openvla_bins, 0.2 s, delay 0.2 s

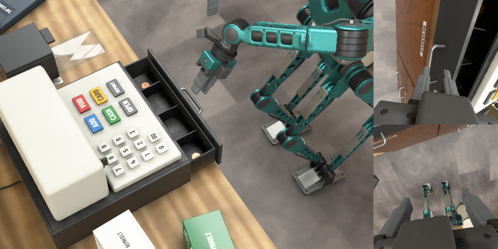R 49 -357 1774, 0 55 84, -43 -75 49, 94. L 38 -103 1764, -45 68 58, -74 8 -67, 24. Camera 1511, 0 -55 -84

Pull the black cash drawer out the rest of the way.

128 128 128 128 128 128 255 123 137 136 129 129 127 0
